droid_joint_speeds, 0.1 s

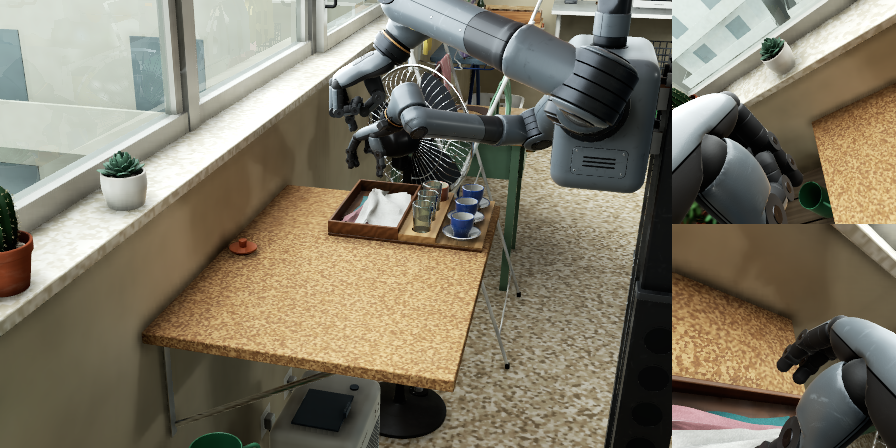R joints 18 42 -28 111 10 -85 64, 589 -273 129, 5 -3 -100, 90 -44 6, 69, tips 17 4 124, 27 90 125, 6 90 125, -13 40 66. L joints 107 116 -84 122 -90 76 -134, 459 314 410, 1 0 -100, -96 -27 -1, 0, tips 23 -44 81, 23 -47 124, 6 -44 75, -13 -40 67. Torso joints 791. Base. Camera 92 1617 794, 27 -88 -39, -96 -29 0

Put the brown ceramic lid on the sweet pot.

[0.09, -0.06, -0.05, -0.08, 0.02, 0.02, -0.04, 0.28, 0.000, 0.000, 0.000, 0.000, 0.000, 0.000, 0.000, 0.000, 0.000, 0.000, 0.000, 0.000, 0.00, -0.01, 0.00, -0.01, 0.00, -0.01, 0.00, 1.00, 0.000, 0.000, 0.000, 0.000, 0.000, 0.000, 0.000, 0.000, 0.000, 0.000, 0.000, 0.000, 0.001, 0.000, 0.000, 0.00]
